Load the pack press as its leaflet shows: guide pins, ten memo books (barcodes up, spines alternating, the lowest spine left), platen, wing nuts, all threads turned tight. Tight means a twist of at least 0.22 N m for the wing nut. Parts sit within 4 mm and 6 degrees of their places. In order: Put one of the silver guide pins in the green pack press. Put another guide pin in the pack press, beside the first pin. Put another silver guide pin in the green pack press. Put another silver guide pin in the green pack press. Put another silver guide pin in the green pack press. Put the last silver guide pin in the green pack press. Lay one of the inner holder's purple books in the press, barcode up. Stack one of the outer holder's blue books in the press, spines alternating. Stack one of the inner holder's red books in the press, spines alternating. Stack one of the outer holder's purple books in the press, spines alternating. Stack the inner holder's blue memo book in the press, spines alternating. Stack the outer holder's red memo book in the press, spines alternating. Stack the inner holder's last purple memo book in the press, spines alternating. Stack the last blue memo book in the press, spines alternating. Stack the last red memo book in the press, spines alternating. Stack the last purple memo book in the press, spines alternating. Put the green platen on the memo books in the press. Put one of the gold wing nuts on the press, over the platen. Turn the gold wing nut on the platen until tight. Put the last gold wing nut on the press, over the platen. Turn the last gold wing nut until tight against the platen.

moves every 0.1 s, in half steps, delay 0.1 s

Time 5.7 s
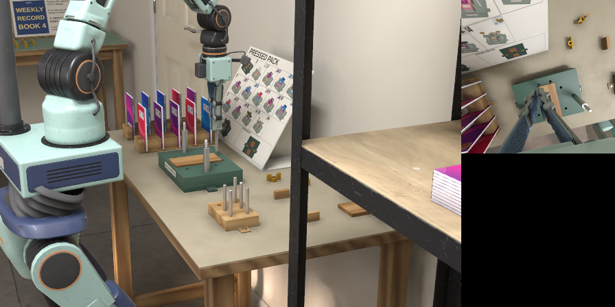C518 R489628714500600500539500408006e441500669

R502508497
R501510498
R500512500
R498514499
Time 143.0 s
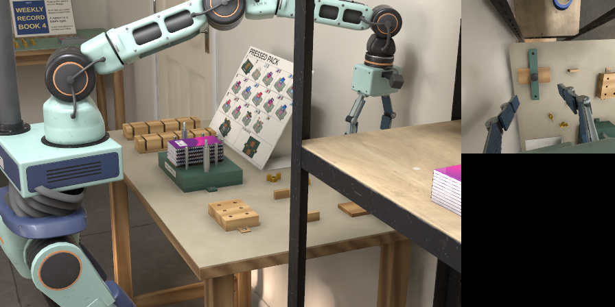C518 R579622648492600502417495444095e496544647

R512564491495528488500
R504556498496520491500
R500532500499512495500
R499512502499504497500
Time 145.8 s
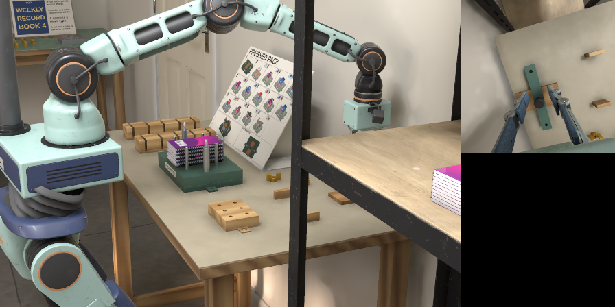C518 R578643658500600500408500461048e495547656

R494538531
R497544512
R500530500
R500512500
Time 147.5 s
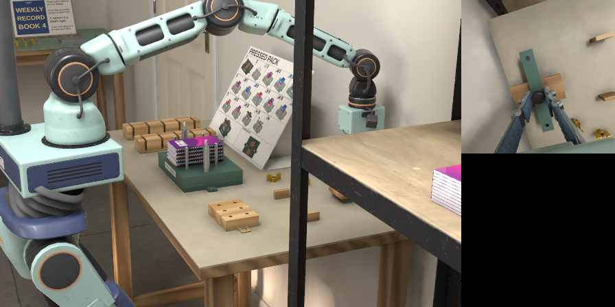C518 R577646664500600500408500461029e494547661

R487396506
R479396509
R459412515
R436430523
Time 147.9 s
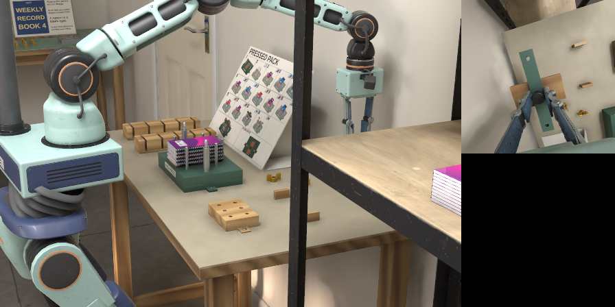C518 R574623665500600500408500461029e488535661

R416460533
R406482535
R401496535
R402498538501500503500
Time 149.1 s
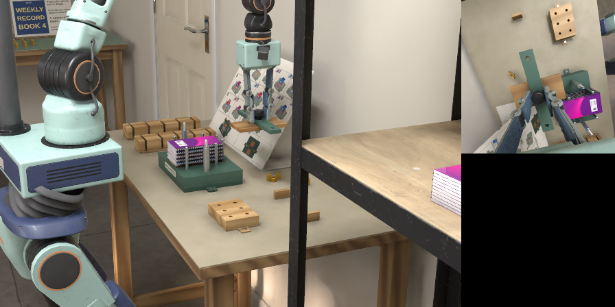C518 R511614689500600500408500462029e439497663

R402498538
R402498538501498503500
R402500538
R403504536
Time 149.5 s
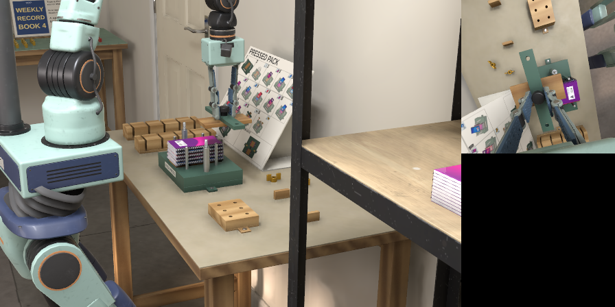C518 R489614697500600500408500461029e428492658

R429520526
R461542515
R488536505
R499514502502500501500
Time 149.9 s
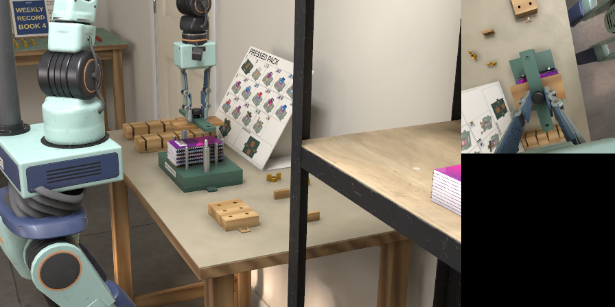C518 R476620702499600499408499461029e427493660

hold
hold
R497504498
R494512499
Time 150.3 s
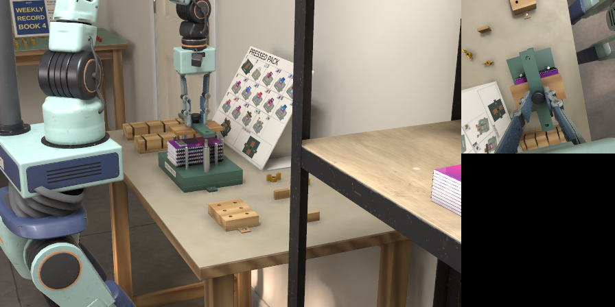C518 R476621702499600500408499461029e427493659

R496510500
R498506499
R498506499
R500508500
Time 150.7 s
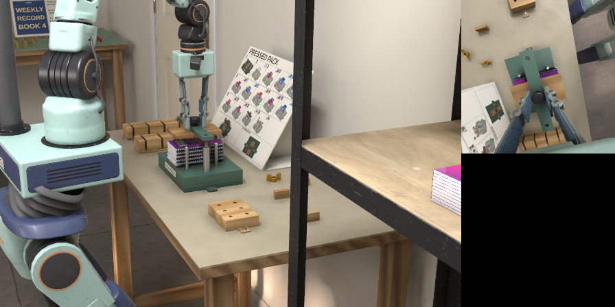C518 R475623702499600500408499461029e427493660

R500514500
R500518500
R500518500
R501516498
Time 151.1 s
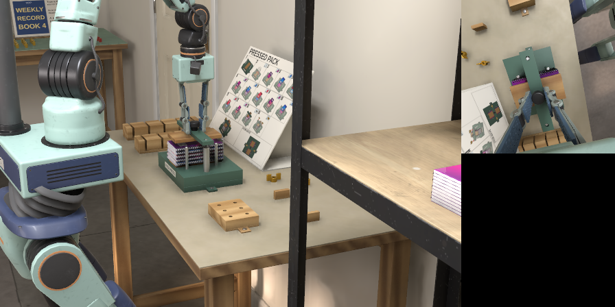C518 R475626702499600500408499461029e428494663

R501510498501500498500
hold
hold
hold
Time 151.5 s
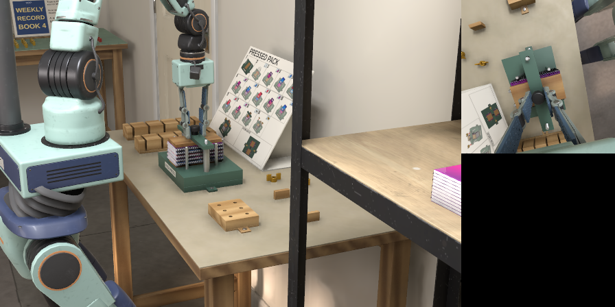C518 R475629702500600500408500461029e429495664

R500500500500500500516
hold
hold
hold
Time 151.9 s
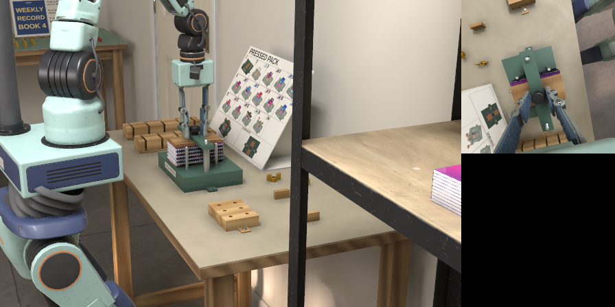C518 R475629702500600500408500461045e429495664

hold
hold
R500482500
R500450500
R510434499502490501500
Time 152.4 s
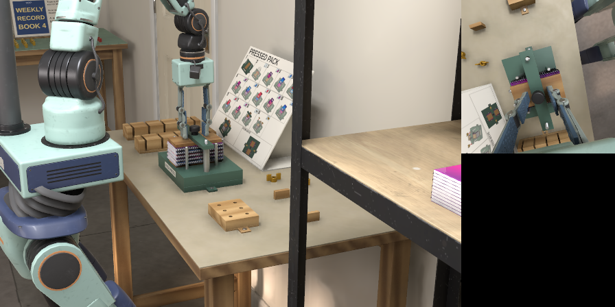C518 R475626702500600500408500461045e427493660

R532440493499472502500
R555458488497456501500
R568482486498444499500
R575498483500436500500
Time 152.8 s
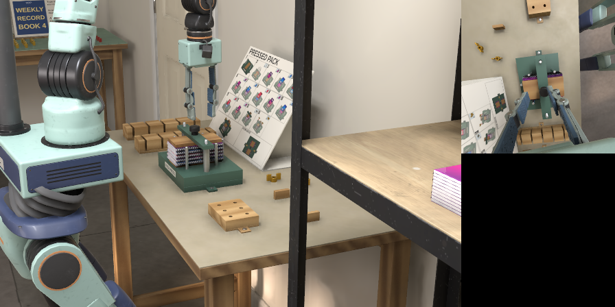C518 R482615701500600500417500444045e427492656

R577502482498436499500
R581502484498436499500
R586504483498436499500
R593512480500436500500
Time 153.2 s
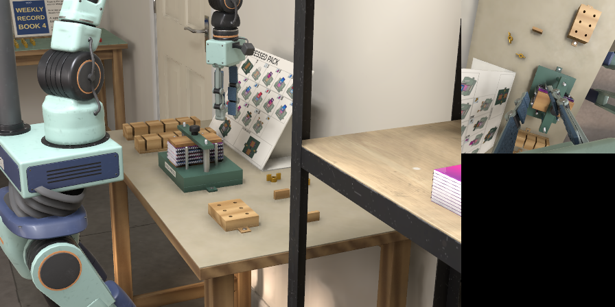C518 R501614697500600500458500409045e440496661

R594518478500438500500
R588534479499440497500
R575556483499442497500
R553578489501450498500
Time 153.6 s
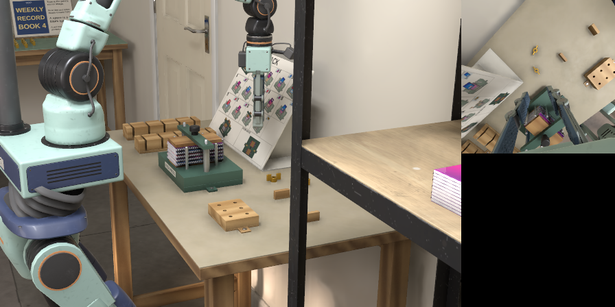C518 R519619693499600500498500400045e451502664

R529592494501460498500
R511590497501470498500
R502578501501478498500
R499552502499488497500
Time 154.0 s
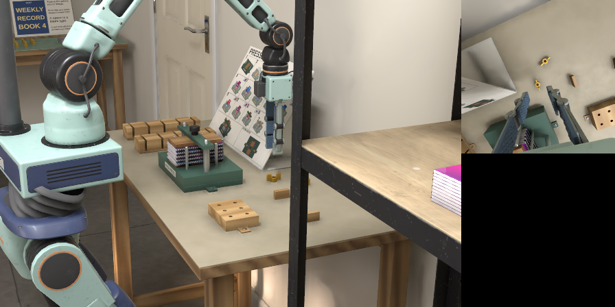C518 R527637691499600500530500405045e465511666

R497522501499494497500
hold
hold
hold
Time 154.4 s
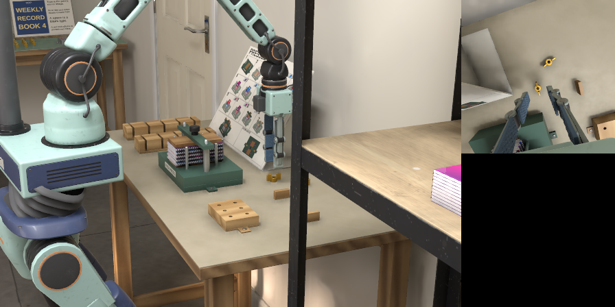C518 R527644691500600500536500407045e467514668

R502526501500502500478e509514512
R500548500e518526520
R499546502
R499526502
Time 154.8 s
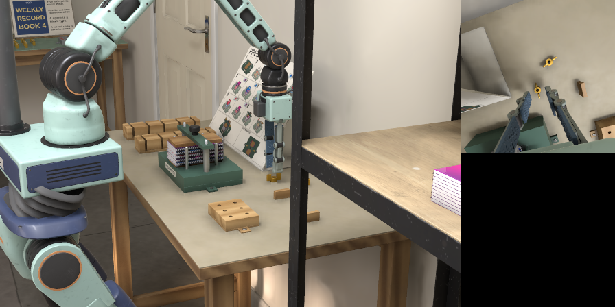C518 R527650691500600500535500406025e470518670

R500510500
hold
hold
hold
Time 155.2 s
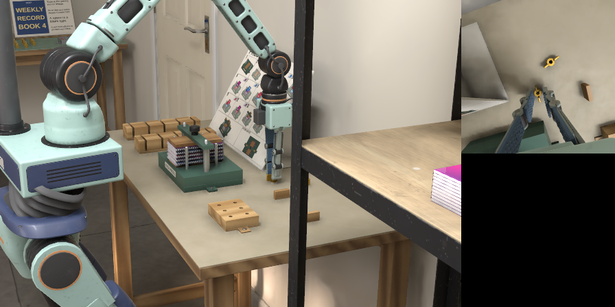C518 R527653691500600500535500406023e471519671

R500500500500500500476
hold
hold
hold
hold
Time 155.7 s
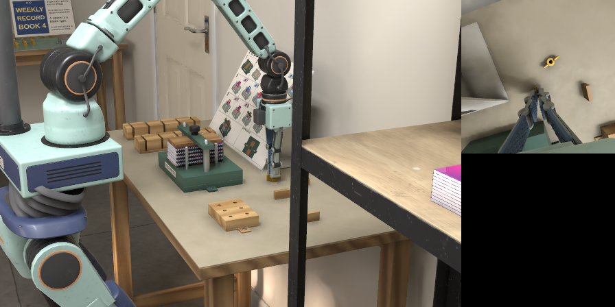C518 R527653691500600500535500406003e471519671

hold
R499480502
R499446502500496500500
R500416500500486500500
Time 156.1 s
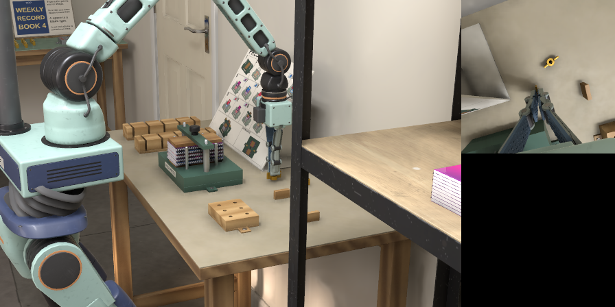C518 R527650691500600500535500406003e470518670

R500400500499470502500
R496396502499460502500
R490396506499454502500
R473406514499450502500
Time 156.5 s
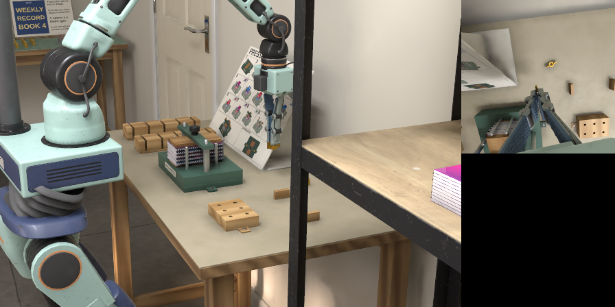C518 R526628692500600500557500418003e462508664

R446426529499446502500
R423454541499448502500
R411478546499452502500
R404494551499454502500
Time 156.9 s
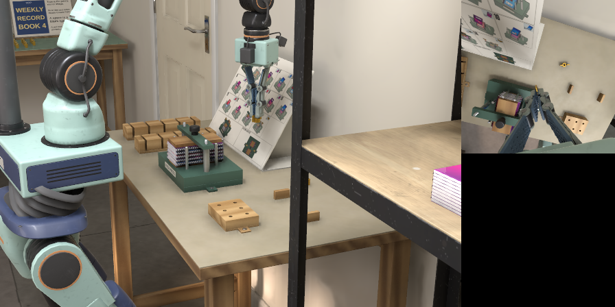C518 R510613700500600500587500450003e448498658

R405500549502454501500
R406500547502448501500
R412500544499440502500
R420500542499436502500
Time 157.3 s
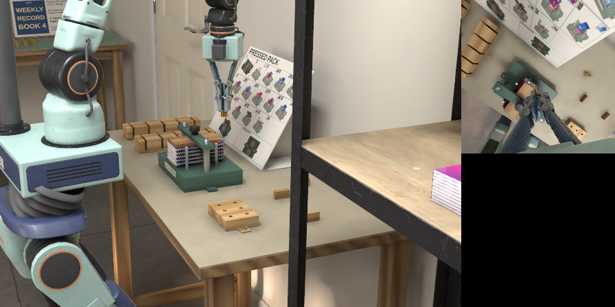C518 R490613710501600500599499487003e440495657

R420500542501432503500
R421500540501432503500
R421502540499434502500
R437514533500446500500
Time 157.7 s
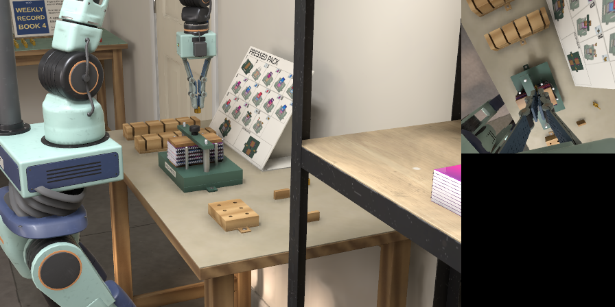C518 R475613718500600499594500533003e437494657

R460534521502466501500
R481538510501484503500
R493522505
hold
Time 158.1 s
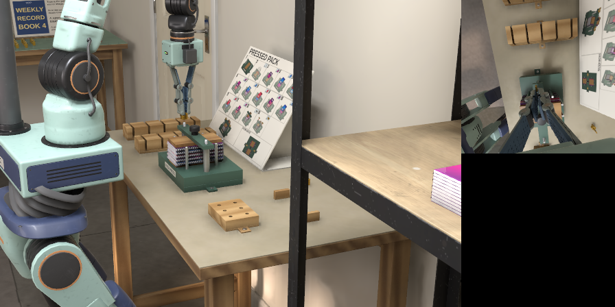C518 R467619722499600499584501554003e438495660

hold
hold
R502504497
R501510494
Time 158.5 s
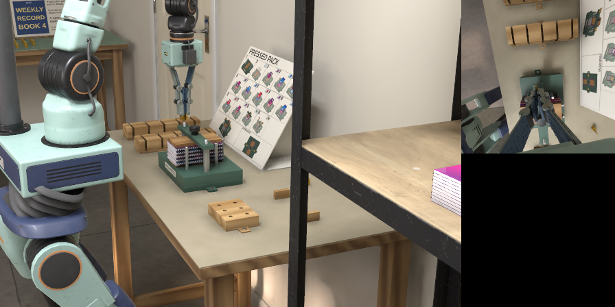C518 R467620722499600500585501553003e438495660

R501510494
R499508497
R498510499
R500514500500508500500
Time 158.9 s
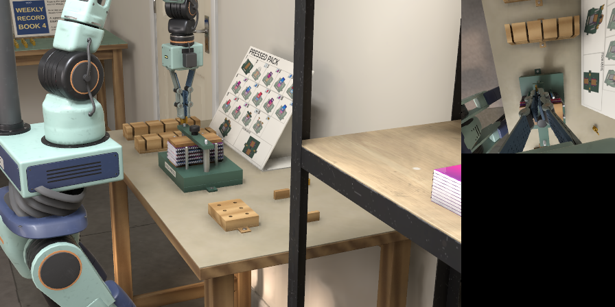C518 R467621721499600500585501553003e438495661

R500516500499544502500
R500516500499586502500
R501516498497606501500
R502516497497610501500
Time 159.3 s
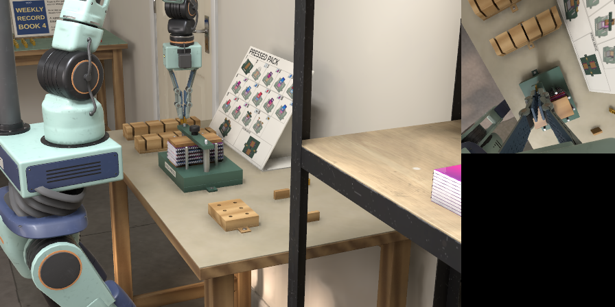C518 R467623721499600500600501502003e437496663

R499506495497608501500
R499504495497608501500
R499504495497608501500
R500502493497608501500
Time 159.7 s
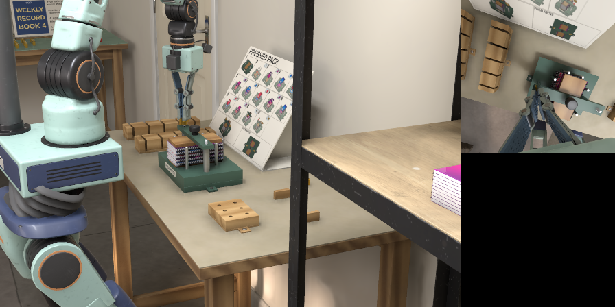C518 R467623722499600500578501437003e434495664

R500502493497610501500
R501500494497604501500
R501500494497564501500
R501500494499524502500
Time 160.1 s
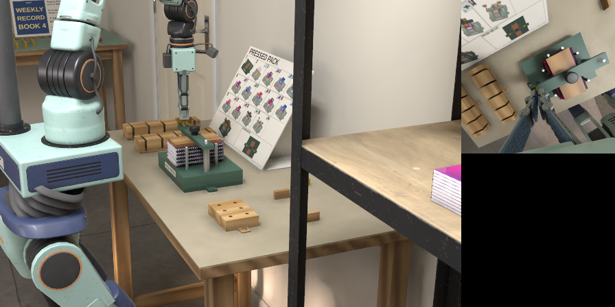C518 R467623722500600500514500401003e431495666

hold
hold
R501500494497500501512
hold
